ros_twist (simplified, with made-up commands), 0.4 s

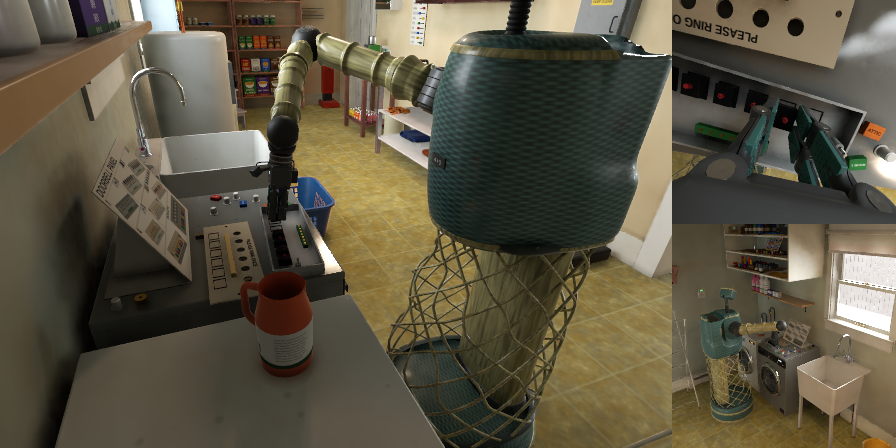R 578 -215 62, 14 3 -99, -4 -100 -4, 25. Base. Camera 718 812 573, -26 -84 -47, -96 29 1

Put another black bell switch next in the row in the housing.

twist: {linear: {x: -0.002, y: -0.003, z: -0.033}, angular: {x: 0.00, y: 0.00, z: 0.01}}
gripper: {position: 0.000}
cmd_vel: {linear: {x: 0.000, y: 0.000}, angular: {z: 0.000}}
